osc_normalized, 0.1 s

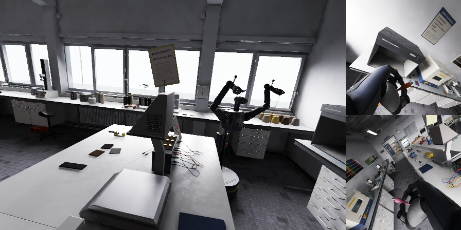R 388 -371 673, 82 44 -38, 43 -90 -10, 2, tips 18 34 106, 19 57 108, 7 44 64, -10 43 57, -22 41 52. L 388 372 673, 82 -43 -38, -42 -90 10, 1, tips 19 -34 106, 18 -57 108, 7 -45 63, -10 -43 56, -22 -42 51. Base. Camera 1352 -1703 761, -85 47 -25, 46 88 7

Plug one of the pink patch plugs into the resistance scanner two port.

[0.000, 0.000, 0.000, 0.000, 0.000, 0.000, 1.00, 0.000, 0.000, 0.000, 0.000, 0.000, 0.000, 0.000, 0.000, 0.000, 0.000, 0.000, 0.000, 0.000, 0.000, 0.000, 0.000, 0.000, 0.000, 0.000, 0.000, 0.000, 1.00, 0.000, 0.000, 0.000, 0.000, 0.000, 0.000, 0.000, 0.000, 0.000, 0.000, 0.000, 0.000, 0.000, 0.000, 0.000, 0.000, 0.000, 0.000]
